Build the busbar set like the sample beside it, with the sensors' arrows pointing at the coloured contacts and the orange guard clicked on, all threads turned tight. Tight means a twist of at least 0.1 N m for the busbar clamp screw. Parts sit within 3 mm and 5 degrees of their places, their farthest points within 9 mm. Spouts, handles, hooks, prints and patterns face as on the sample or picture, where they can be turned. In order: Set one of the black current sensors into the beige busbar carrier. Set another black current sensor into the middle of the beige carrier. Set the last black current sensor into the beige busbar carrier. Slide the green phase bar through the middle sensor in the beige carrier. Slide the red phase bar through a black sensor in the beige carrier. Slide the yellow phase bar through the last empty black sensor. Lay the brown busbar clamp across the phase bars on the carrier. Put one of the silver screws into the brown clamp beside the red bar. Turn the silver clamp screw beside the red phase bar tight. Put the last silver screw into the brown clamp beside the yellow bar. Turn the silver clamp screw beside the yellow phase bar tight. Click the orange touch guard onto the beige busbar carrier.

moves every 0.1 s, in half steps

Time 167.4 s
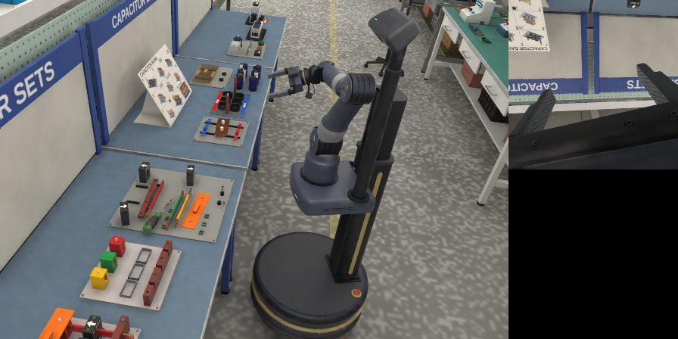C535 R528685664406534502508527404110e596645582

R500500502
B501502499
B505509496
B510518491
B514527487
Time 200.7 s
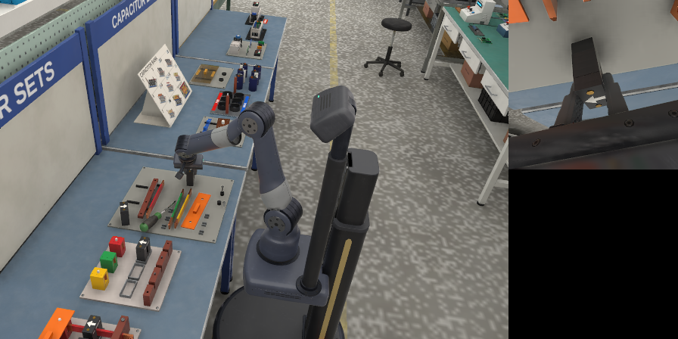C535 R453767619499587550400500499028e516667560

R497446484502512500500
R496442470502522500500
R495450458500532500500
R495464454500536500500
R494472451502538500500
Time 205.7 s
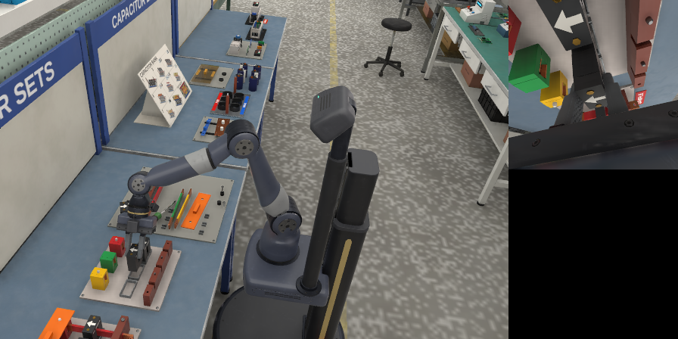C535 R425759490493587451599500487028e504672536

R504514502
hold
hold
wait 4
R502494504
hold
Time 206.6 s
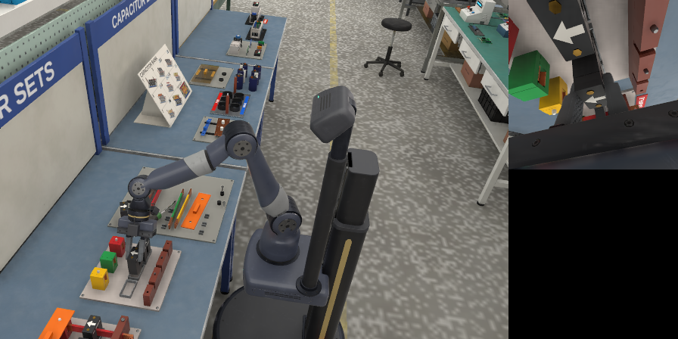C535 R425761490494587451599500487028e503672536

hold
hold
R502502500
R502510500
R502514500
R504514502
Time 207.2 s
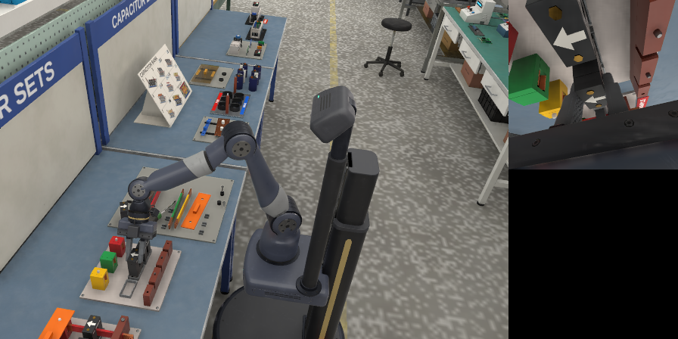C535 R425764490494587451599500487028e502673535

R502512502
R502510502
R502508502
R502504502
R502500502
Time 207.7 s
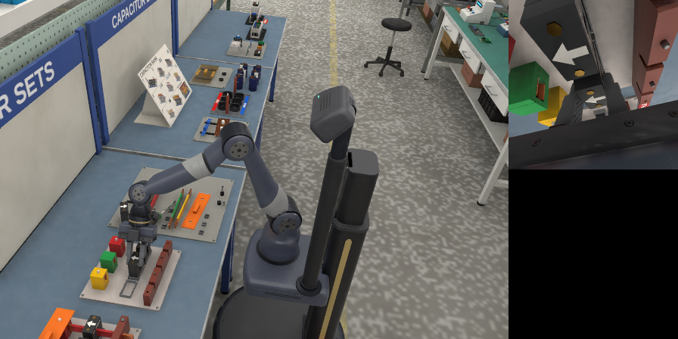C535 R425767490493587451599500487028e500673535

hold
hold
R502496502500500500500
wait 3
R502498500500500500512
hold
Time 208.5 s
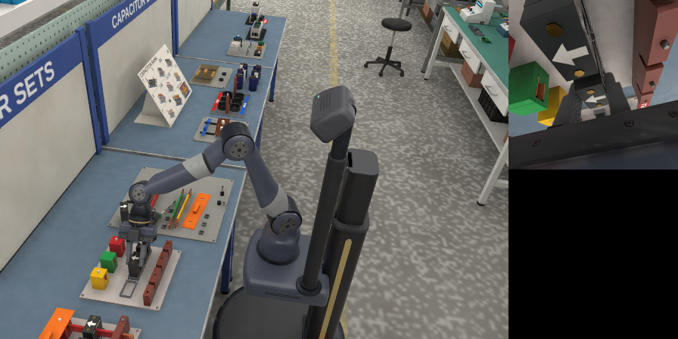C535 R425767490493587450599500487036e500673535

hold
hold
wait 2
R500484502
R500466504
R497448514506498500500
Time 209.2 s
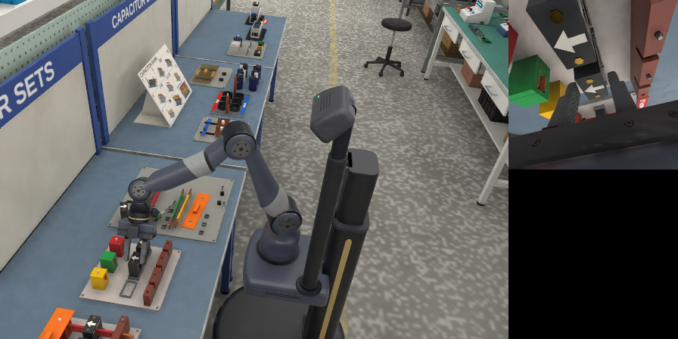C535 R425762490493587451599500487040e502673536

R492442527512496499512
R487456547520492497500
R479476565528488496500
R477488572534488496500
R477494572534488498500
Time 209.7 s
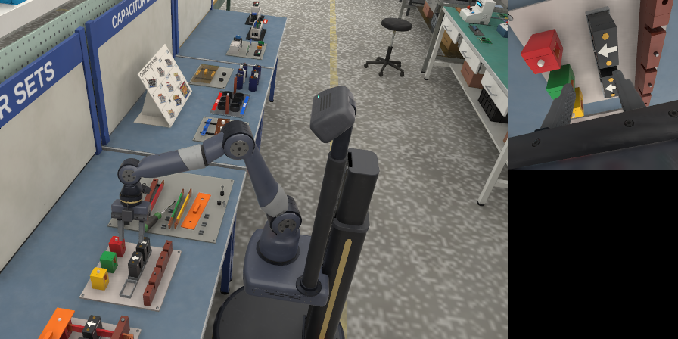C535 R420754505499596473600500496052e501673537

R477496572534486500500
R475498572534486500500
R475496574534486500500
R475496572532488502500
R475496574534486502500
